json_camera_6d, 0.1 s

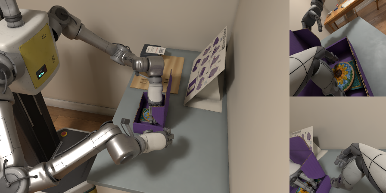R 53 140 970, 10 -8 99, 99 1 -10, 39, tips 14 23 134, 25 79 135, 6 78 135, -11 79 131. L 37 77 1177, 1 75 66, -3 -66 75, 104, tips 9 9 133, 26 -112 135, 7 -111 135, -11 -44 70. Base. Camera 1689, -1 -74 -68
{"right": {"position": [0.053, 0.140, 0.970], "rotation": [0.006, -0.996, -0.085, 0.995, 0.015, -0.101], "gripper": 0.039, "thumb": [0.014, 0.023, 0.134], "index": [0.025, 0.079, 0.135], "middle": [0.006, 0.078, 0.135], "ring": [-0.011, 0.079, 0.131]}, "left": {"position": [0.037, 0.077, 1.177], "rotation": [-0.999, 0.030, -0.020, -0.035, -0.663, 0.748], "gripper": 0.104, "thumb": [0.009, 0.009, 0.133], "index": [0.026, -0.112, 0.135], "middle": [0.007, -0.111, 0.135], "ring": [-0.011, -0.044, 0.070]}, "base": [0.000, 0.000, 0.000]}

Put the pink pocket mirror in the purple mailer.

{"right": {"position": [0.053, 0.140, 0.970], "rotation": [0.006, -0.996, -0.084, 0.995, 0.015, -0.101], "gripper": 0.040, "thumb": [0.014, 0.023, 0.134], "index": [0.024, 0.078, 0.136], "middle": [0.006, 0.078, 0.135], "ring": [-0.011, 0.079, 0.131]}, "left": {"position": [0.034, 0.045, 1.154], "rotation": [-0.999, 0.030, -0.020, -0.035, -0.663, 0.748], "gripper": 0.103, "thumb": [0.009, 0.009, 0.133], "index": [0.026, -0.112, 0.135], "middle": [0.007, -0.111, 0.135], "ring": [-0.011, -0.044, 0.071]}, "base": [0.000, 0.000, 0.000]}
